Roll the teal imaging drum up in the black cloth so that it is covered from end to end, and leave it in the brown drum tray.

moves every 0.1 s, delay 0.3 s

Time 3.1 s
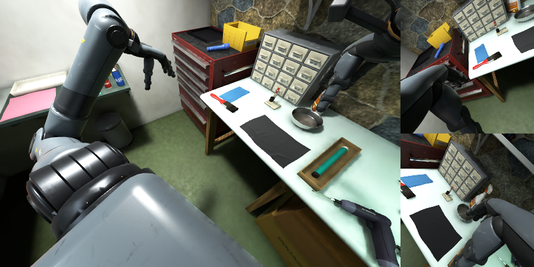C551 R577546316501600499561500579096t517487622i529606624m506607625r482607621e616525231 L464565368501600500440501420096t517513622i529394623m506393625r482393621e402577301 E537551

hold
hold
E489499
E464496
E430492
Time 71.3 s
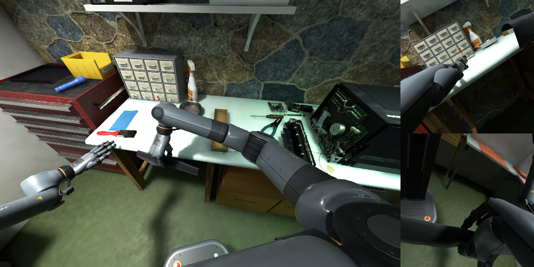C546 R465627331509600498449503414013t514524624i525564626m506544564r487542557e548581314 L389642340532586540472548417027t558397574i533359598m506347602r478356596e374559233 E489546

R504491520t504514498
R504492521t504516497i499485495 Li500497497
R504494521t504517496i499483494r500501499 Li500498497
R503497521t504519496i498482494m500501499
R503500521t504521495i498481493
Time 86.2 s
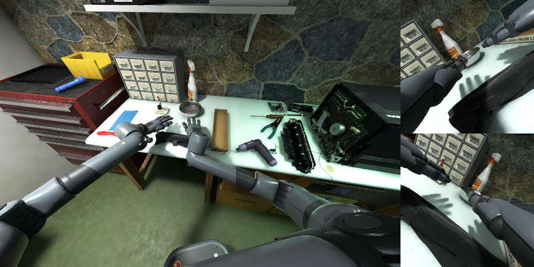C546 R488630369483594530500469595028t559603574i533643597m506653601r478644597e573610286 L453628376526594523467531411028t558397574i533358596m506347601r478356597e394587262 E489546

R499489490498500499500 L498490490
R499497497 L499496497
hold
Lt498499500
R500501500 L500501500
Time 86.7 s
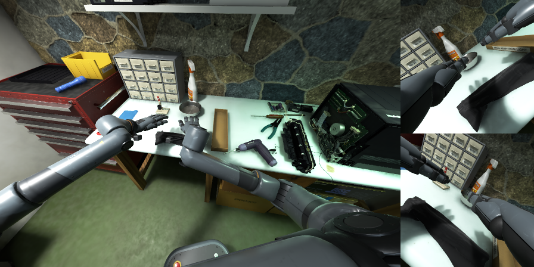C546 R487617357484596524499476597028t558603574i533643597m506653601r478644597e572610287 L450616364523596517465524409028t560397574i533358596m506347601r478356597e386580255 E489546

R499510498502500500500 L501509498501500499500
R498523495504501500500 L501519496503500499500t501500500
R498533493505501500500 L500529495504499498500
R498539492506501501500 L500535494505499498500
R498540492506501501500e507507484 L501537493505499498500t499500500
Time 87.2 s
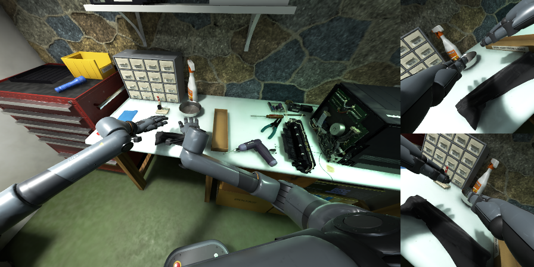C546 R486620357484595525499475597028t558603574i533643597m506653601r478644597e573610286 L450618363524595518465525410028t559397574i533358596m506347601r478356597e386580254 E489546

R498536493505501500500e504505488 L502536493505500498500
R499527496e501503492 L501529495504500498500
R499517499501500501500 L500520498t497499500
R500512500 L500514499
R500510500500500500500 L500510500
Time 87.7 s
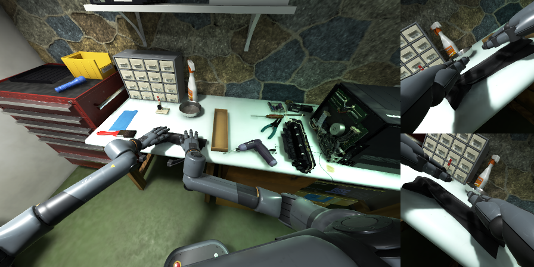C546 R485640353484592535501465594028t558603574i533643597m506653601r478644597e575615278 L451637360527593526468534412029t561398574i533358596m506347601r478356597e389592246 E489546

R500506500 L500506500
hold
Rr500500501
R500501500 Lt499499500
Lt501500500
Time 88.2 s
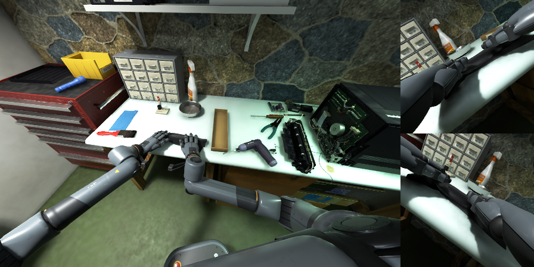C546 R485645353484592535501465593028t558603574i533643597m506653601r478644596e575616276 L451643360528592527468536412028t559397574i533358596m506347601r478356597e392596245 E489546

Rr500497503 L500501500t500500501
hold
Rr500497503 L500502499t499500500
Lt501500500r500500501
Rr500498503 Lt499500500
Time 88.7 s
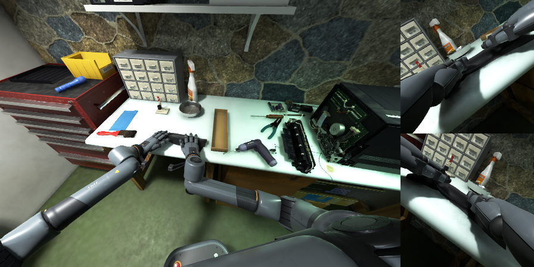C546 R485645353484592535501464593028t558603574i533643597m506653601r478645596e575616276 L451643360528592527468536412028t559397574i533358596m506347601r478356597e392596245 E489546

L500501500500500500500
hold
Lr500502503
Lt501500500
R501502502r500497503 L501503502
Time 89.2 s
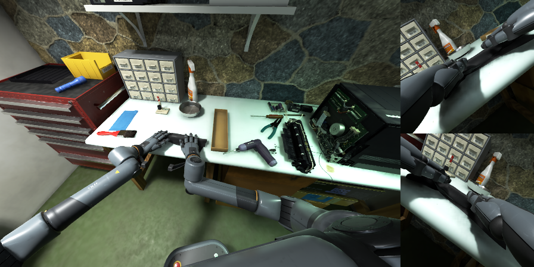C546 R485645353484592536501464593028t558603574i533643597m506653601r478645596e575616276 L451643360528592528468536412028t557397574i533358596m506347601r478354595e392596245 E489546

R502503510 L502504510r501504505
R503504518 L503505518r501505506
R504504523 L504506523r501505506
R504504525 L504506525r501505505
R504503525 L504504525r500501500
R504502524 L503503524r500498497
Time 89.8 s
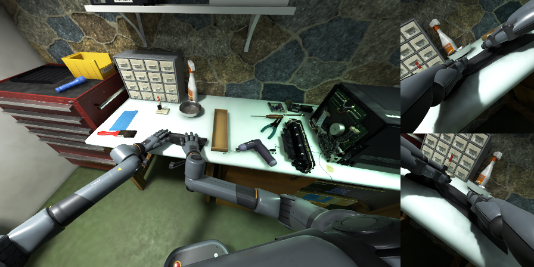C546 R486645357484592535501464593028t558603574i533643597m506653601r478643598e575615278 L451643364528592528468537413028t559397574i533358596m506347601r478355597e393596249 E489546

R505503524r500501499 L503504524r500496496
R505503524r500502498 L503504525500499501500
R505504524 L503505525r500499499
R505505524 L504505525
R505505525 L503505525t499499500
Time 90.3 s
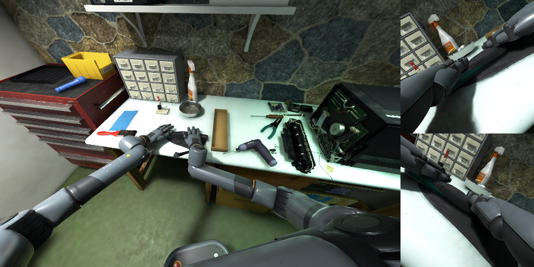C546 R488647370483592535501464593028t558603574i533643597m506653601r478642599e573613283 L454644377529592528468536412028t559397574i533358596m506347601r478357598e399594261 E489546

R504504524 L503504525
R504503522 L503504524t500500499
R504504519 L502503520t495498500
R502503511 L500503512t494498500i500499500
Lt493498500
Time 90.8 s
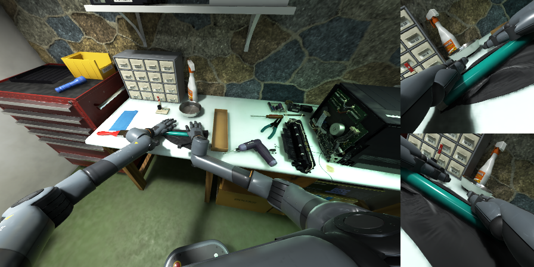C546 R490647384483592535501465594028t558603574i533643597m506653601r478644597e570610288 L456645390528592527468536412028t560397574i533358596m506347601r478356597e407590273 E489546

Lt499500500
Lt501501500i500501501
Lt503501500
R501501501 L501500500
R501494500 L501492500t503501501
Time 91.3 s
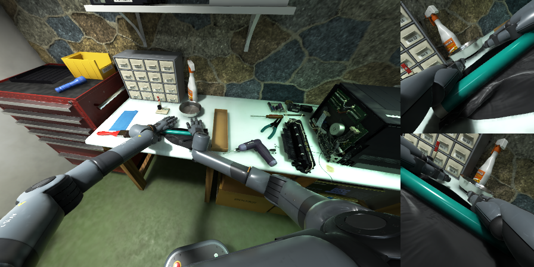C546 R491647389484592535501465594028t558603574i533643597m506653601r478644597e568609291 L457645396528592527468535412027t554395573i533357596m506347601r478356597e411587279 E489546

R500486500 L499483499
R498478500499501500500 L495476493
R496473499498503499500 L489475484500500500500t499500500
R492472499495506499500e489492513 L481480474499500500500t500500499
R488475500492509499500 L476486466t499500500
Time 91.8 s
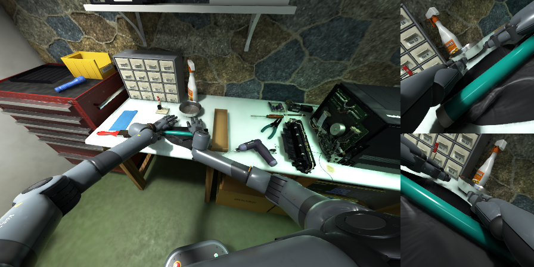C546 R492645388484592535501465594028t558603574i533643597m506653601r478644597e569608290 L457642395528592527468535412028t559397574i533357597m506347601r478356597e409586277 E489546

R487476500490510498500 L473488463499500500500
R487477500490510497500 L473488462498501500500
R487477500490511497500 L474488462498501500500
R487477500490511498500 L474488462
R487477500491510498500e470480515 L473488462498500500500
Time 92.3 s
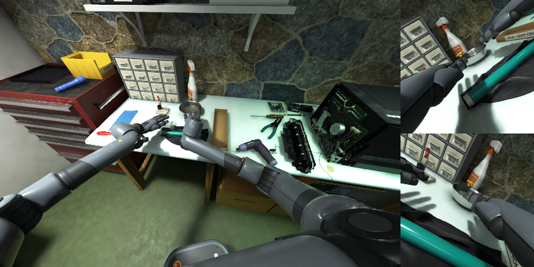C546 R487631388489596526513476596028t558603574i533643597m506653601r478644597e561604297 L446631381527592527468535412028t558397574i533357597m506347601r478356597e393584263 E489546

R488478500491510497500e475475517 L473487463
R489479500491510498500e478472518 L474488465498501500500
R490482500492508498500e482473515 L477490468
R493486500494506498500e486478510 L482492476499500500500
R495491500497504499500e491485506 L488494484
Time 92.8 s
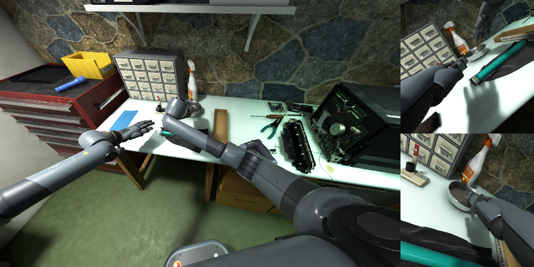C546 R481618388497600509532492594028t558603574i533643597m506653601r478644597e545594306 L431625360526593525468533411028t558397574i533357597m506347601r478356597e379573244 E489546

R498496500499502500500 L494497492499500500500
hold
hold
hold
Rt501500500
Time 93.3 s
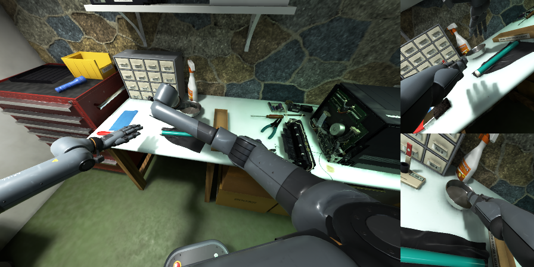C546 R477612388500600500542500591028t558603574i533643597m506653601r478644597e538584311 L423621349526594524467532411028t558397574i533357597m506347601r478356597e375561234 E489546

Rt514488507i499494507m500487511r500497503
R500500500t523462524i498481517m500445524r503472519
Rt509432541i497472522m500405502r507422515
Rt471413543i497474518m500412466r508404477
Rt445421527i498480511m500449452r505431450
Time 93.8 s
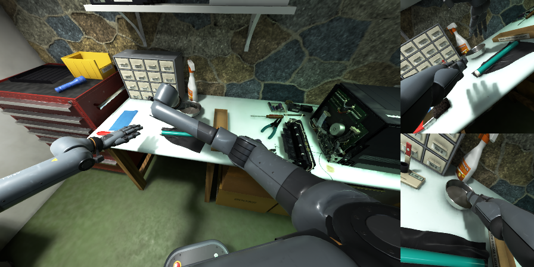C546 R478612388500600500542500591028t561601575i533642598m506650604r478643598e538584311 L423621349526594523467531411028t558397574i533357597m506347601r478356597e375561234 E489546

Rt448449508
Rt470474498m500497489
Rt487490497m500499496r500500495
Rt495503500i500496501r500500498
R500503497500499500500t497511501i499491501m500500499
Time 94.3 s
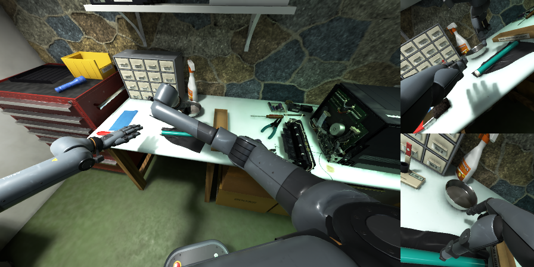C546 R477612388500600500542500591062t531497625i529607623m506545579r487540572e538584311 L423621349526594523467531411028t558397574i533357597m506347601r478356597e375561234 E489546

R500506494500498500500t499516501i499488501e508503500
R501509492500497500500t500513500i499487500
R501510491500496500500t500511500i499488500
R501513489500496500500t500512500i499488500
R501515488500496500500t500515500i499488500
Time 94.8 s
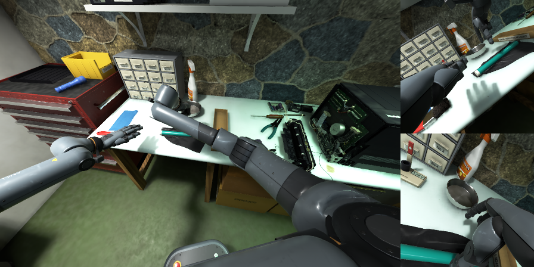C546 R477614386500600500541500591054t517499624i528596625m506544575r487540567e540585311 L423621349526594523467531411028t558397574i533357597m506347601r478356597e375561234 E489546

R501515489500496500500t500512500i499488500
R500514491500496500500t500499500i500496500
R500513495t500501499i500496499m500500499r500500499
R500510497t500499500i500497500m500500501r500500499
R500508499t500503500i500496500m500500501r500501500
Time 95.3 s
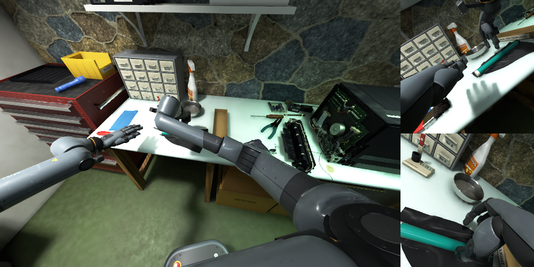C546 R478621381500600500534500594025t517519624i526577625m506544575r487540567e545591308 L423621349526594523467531411028t558397574i533357597m506347601r478356597e375561234 E489546

R500507500t500503500i500497500r500500501
R500506500t500504499i500496499m500500499r500500501
R500505500t499500500i500501500m500500499
R500505500t500501500i500499500
R501505500t500506499i499494499m500500498r500500498
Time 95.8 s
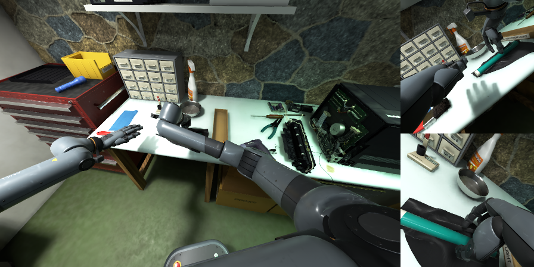C546 R478626379500600500532500595021t517520624i526571625m506544575r487541567e546593306 L423621349526594523467531411028t558397574i533357597m506347601r478356597e375561234 E489546

R501505499t500499500i500501500m500500499r500500499
R500505500t500502500i500499500m500500501
R500504500t499498501i500503501r500500501
R500503500t500499501
R500503500
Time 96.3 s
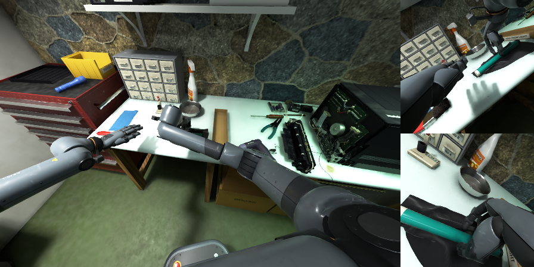C546 R478629379500600500532500595015t517524623i525567624m506544573r487540566e546594306 L423621349526594523467531411028t558397574i533357597m506347601r478356597e375561234 E489546

R500503500
R500504500
R500503500
hold
hold
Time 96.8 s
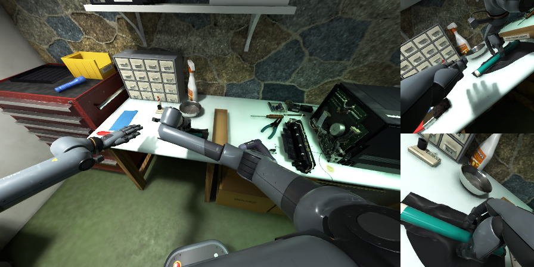C546 R478631379500600500532500595018t517522624i526570625m506544575r487540567e546595305 L423621349526594523467531411028t558397574i533357597m506347601r478356597e375561234 E489546

Rt500505500i500496500
Rt500506500i500495500
Rt500506500
Rt500505500i500495500
Rt500501500i500499500
Rt500508498i499492498m500500499r500500499
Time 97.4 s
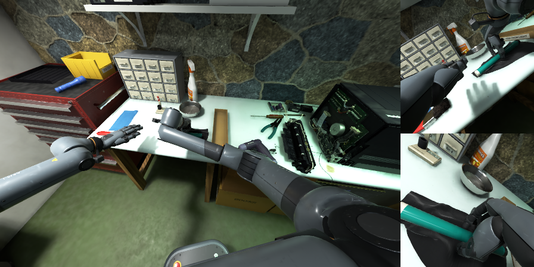C546 R478632379500600500532500595013t517526624i525567625m506544575r487540567e546595305 L423621349526594523467531411028t558397574i533357597m506347601r478356597e375561234 E489546

Rt501515496i499486496m500500497r500500497
R500498500t502518494i499483494
R500489499t502517495m500500497r500500497
R501478499500499500500m500500497r500500497
R502470500500497500500m500500497r500500497e505490508
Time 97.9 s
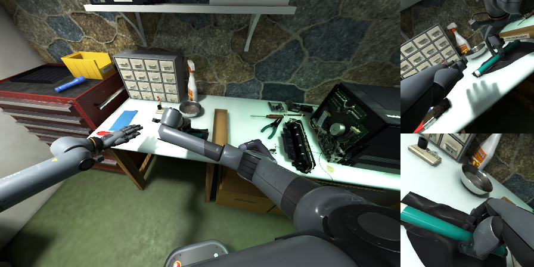C546 R478632379500600500532500595009t516529624i525565625m506544574r487540566e546595305 L423621349526594523467531411028t558397574i533357597m506347601r478356597e375561234 E489546

R504468501500495500500m500500497r500500497e509490509
R507478501500490500500
R510492501500485500500m500500497r500501497
R512499501500482500500
R512500501500482500500m500500497r500501498
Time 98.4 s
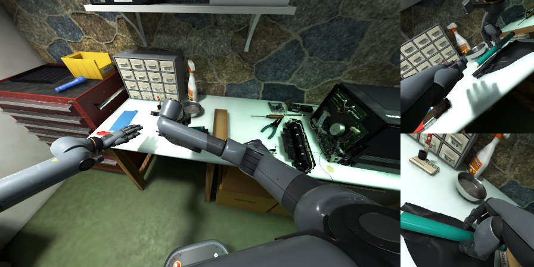C546 R479620379500600500528500596008t514530623i525564625m506544569r487540561e548592308 L423621349526594523467531411028t558397574i533357597m506347601r478356597e375561234 E489546

R512500501500482501500
R512500500500482501500m500501498r500501499
R512500501500482500500
R512500501500483500500
R512500501500483500500e522495498
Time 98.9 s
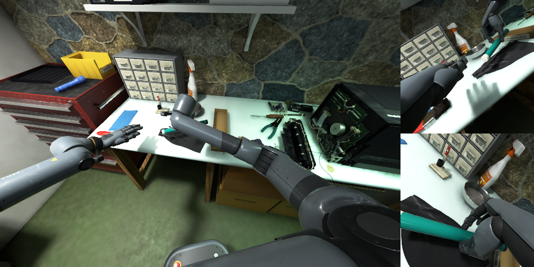C546 R484618380500600500496500600008t514530623i525564625m506544565r487542558e561593307 L423621349526594523467531411028t558397574i533357597m506347601r478356597e375560234 E489546

R512500501500482500500
R512500501500482500500
R512500501500483501500
R511500501500483501500
R511500501500482500500
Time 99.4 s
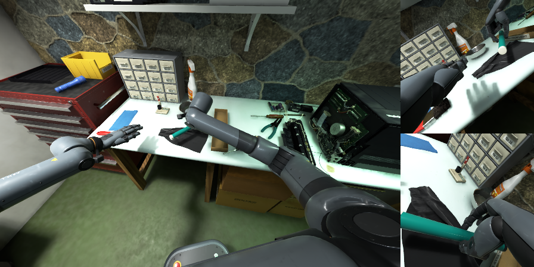C546 R491619380500600500463500593008t514530623i525564625m506545564r486542557e573591306 L423621349526594523467531411028t558397574i533357597m506347601r478356597e375560234 E489546

R512500501500482500500
R512500501500482500500
R511500500500483500500
R510500501501484500500
R508500501500488500500
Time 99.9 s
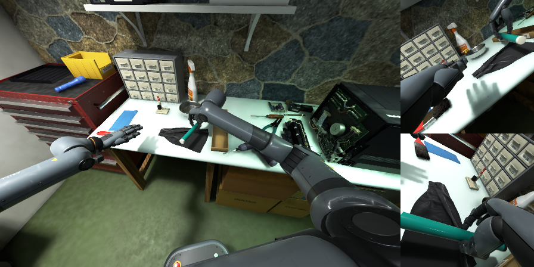C546 R497619381500600500434500575008t514530623i525564625m506545564r486542557e581588305 L423621349526594523467531411028t558397574i533357597m506347601r478356597e375561234 E489546

R506499500500492500500
R503499500500495500500
R501500500
hold
hold
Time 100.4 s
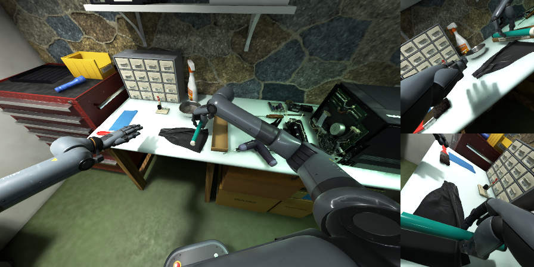C546 R502619381500600500418500557008t514530623i525564625m506545564r486542557e584585305 L423621349526594523467531411028t558397574i533357597m506347601r478356597e375560234 E489546

R509500503500499500500
R519500507500496500500
R528499512500494500500
R535499516500493500500
R539499517500492500500
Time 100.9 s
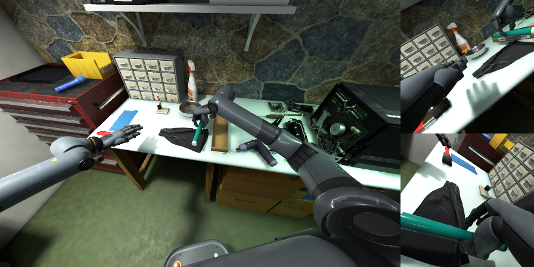C546 R504619381500600500415500553008t514530623i525564625m506545564r486542557e585585305 L423621349526594523467531411028t558397574i533357597m506347601r478356597e375561234 E489546

R539500517500492500500
R537502517500492500500
R533506515500493500500
R522513509500496500500
R510520504
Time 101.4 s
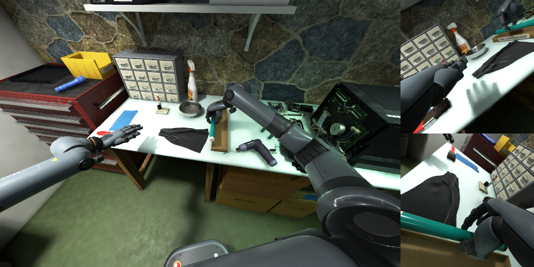C546 R523619390500600500409500541008t514530623i525564625m506545564r486542557e589581305 L423621349526594523467531411028t558397574i533357597m506347601r478356597e375560234 E489546

R503521501500499499500
R501518500
R500514500
R499509500
R500504499
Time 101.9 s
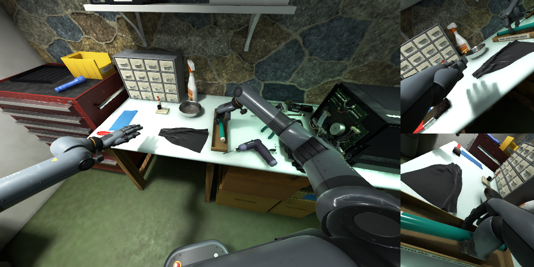C546 R533627394500600500406500535008t514530623i525564625m506545564r486542557e587581306 L423621349526594523467531411028t558397574i533357597m506347601r478356597e375561234 E489546

hold
R500499500
hold
Rt503512497i499488496
R500500500t501504499i500496499
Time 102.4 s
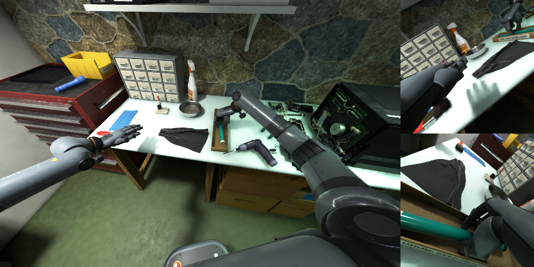C546 R533632394500600500406500534008t514530623i525564625m506545564r486542557e587583305 L423621349526594523467531411028t558397574i533357597m506347601r478356597e375561234 E489546

R500501500t500499500i500501500
Rt500499500i500501500
Rt500498500i500502500
Rt500498500i500502500
R500498500t501495500i501504500m500500502r500499501
R500488499t502496500i500503500m500499505r500499505e505493501
R500477499t502497500m500500506r500498506
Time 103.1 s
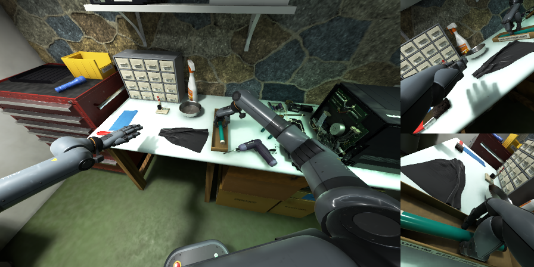C546 R533632394500600500406500534012t514527623i525567625m506545564r486542557e586583305 L423621349526594523467531411028t558397574i533357597m506347601r478356597e375560234 E489546

R498467500500502500500t502499500m500500506r500499506
R494464499500505500500m500500505r500499505
R487475498500510500500m500499504
R480490497500515500500r500500502
R476499496500518500500m500500502
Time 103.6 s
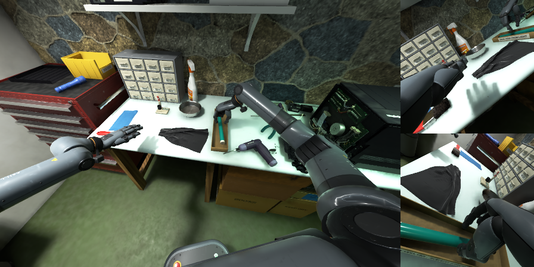C546 R532621394500600500407500537018t516523623i526570625m506544571r487540564e589579306 L423621349526594523467531411028t558397574i533357597m506347601r478356597e375561234 E489546

R475501496500519500500
R475502496499518501500
R476501496500518501500
R476502496500518500500
R476501496500518500500
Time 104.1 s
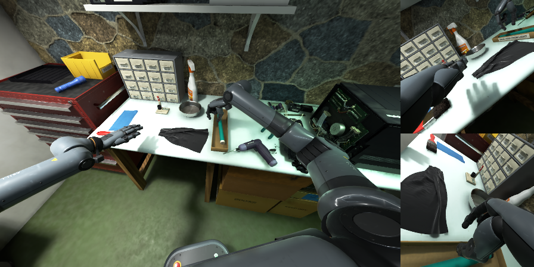C546 R521617392500600500422500563017t516523623i526570625m506544575r487540566e590580305 L423621349526594523467531411028t558397574i533357597m506347601r478356597e375561234 E489546

R475501496500519500500
R475501497500519500500
R476501497500518500500
R476502496500518500500
R476502496500518500500
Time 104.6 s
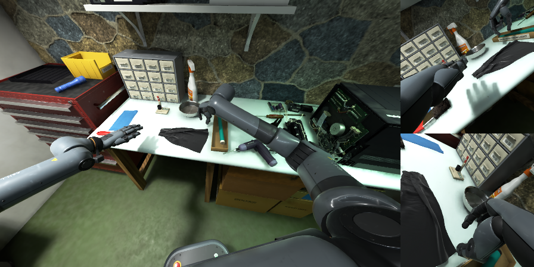C546 R507617390500600500448500586017t516523623i526570625m506544575r487540566e583585306 L423621349526594523467531411028t558397574i533357597m506347601r478356597e375561234 E489546

R476501496500518500500
R476501496500518500500
R476501496500519500500e472499506
R476502496499518500500
R476502496499518500500
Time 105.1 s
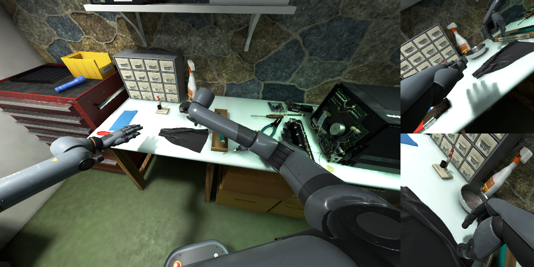C546 R494618388500600500480500598017t516523623i526570625m506544575r487540566e571588308 L423621349526594523467531411028t558397574i533357597m506347601r478356597e375561234 E489546

R475502496500518500500
R475502496500518499500
R477503496500517499500
R479506496500516500500
R486514497500510500500
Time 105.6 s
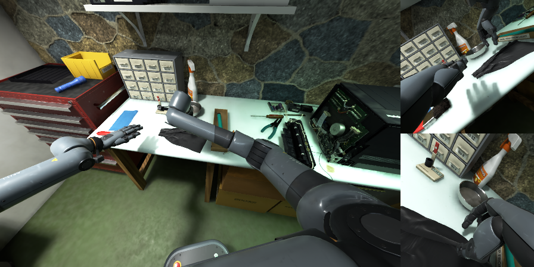C546 R480619386499600500515500599017t516523623i526570625m506544575r487540566e553588311 L423621349526594523467531411028t558397574i533357597m506347601r478356597e375561234 E489546

R494518499500504500500
R500513500
hold
hold
hold
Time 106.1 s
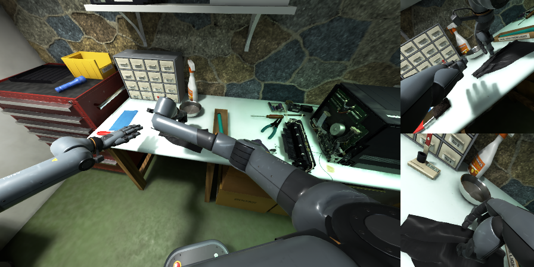C546 R473625385500600499535501594017t516523623i526570625m506544575r487540566e539586310 L423621349526594523467531411028t558397574i533357597m506347601r478356597e375561234 E489546

Rt501500500
R500500500t515505501i501510501m500500505r500500502
Rt540525493i503535497m500511531r500499515
Rt550545477i506560482m500554549r499525546
Rt536559461i506557474m500597527r494576546
Rt501559457i504535477m500595493r492597517
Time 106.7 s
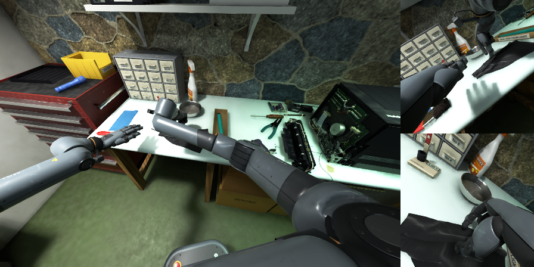C546 R473625385500600500534501594018t526525624i526576626m506544579r487540568e539587309 L423621349526594523467531411028t558397574i533357597m506347601r478356597e375561234 E489546

Rt485539471i502515486r493579483
Rt486518488i501506493
Rt493505497m500505494r499511489
R500500499m500502498r500503496
R500499493500497500500t500500499
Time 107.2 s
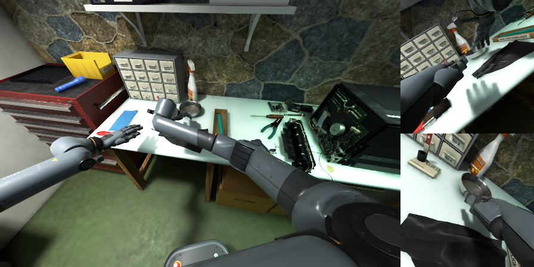C546 R473625385500600500534501594028t562601575i533641599m506650605r479639604e539587309 L423621349526594523467531411028t558397574i533357597m506347601r478356597e375561234 E489546

R500499486499493501500t499500500
R500499479497488502500
R501498474497485503500e526511497
R501498472497483503500
R500498471496482503500 L501500501
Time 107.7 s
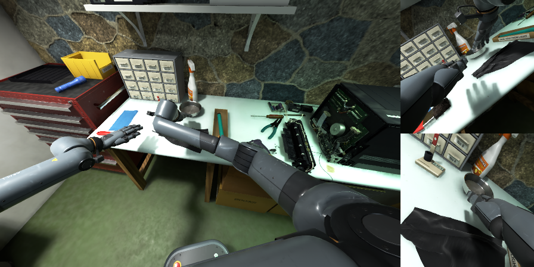C546 R473625381499600498527502596029t558603574i533643596m506653601r478644597e542589309 L423621349526594523467531411028t558397574i533357597m506347601r478356597e375561234 E489546

R500498472495482503500 L502501504497502502500
R501498474496483503500 L504501508494505504500
R501500476496483503500 L507501514492508505500
R501500476496482503500 L510501518490511507500
R500500477496482503500 L512501520488512508500
